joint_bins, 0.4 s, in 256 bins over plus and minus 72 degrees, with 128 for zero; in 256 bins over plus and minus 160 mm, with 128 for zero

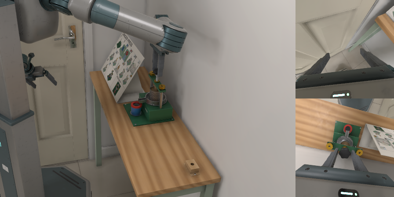R joints 55 68 -71 114 72 -82 77, 489 -408 248, 0 0 -100, 53 85 0, 54. L joints -31 28 -23 114 -18 -48 -101, 317 284 -12, 58 6 -81, 47 -84 27, 128. Torso joints 930. Base. Camera -864 -1281 1059, 71 48 -52, 59 -81 5

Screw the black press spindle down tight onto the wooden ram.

131 128 124 128 129 129 41 108 128 128 128 128 128 128 128 255 128 128 128 128
